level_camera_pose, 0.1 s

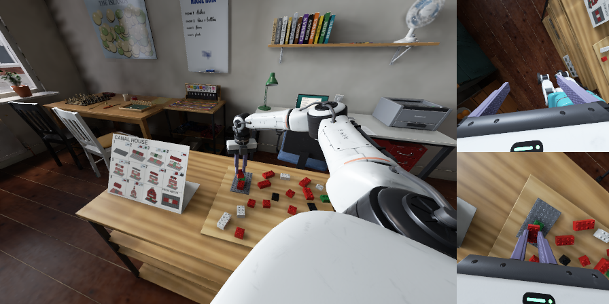R 59 493 588, 0 100 -1, 99 0 14, 24. L -386 102 -96, 0 100 0, 65 0 76, 128. Base. Head -49 33. Camera 596, 0 55 84, 100 0 0
R515623397500600499599500514024 L403526226500600500565500576128 B500500500 E500500

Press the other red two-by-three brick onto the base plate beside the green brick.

R518624405500600500600500498000 E501500
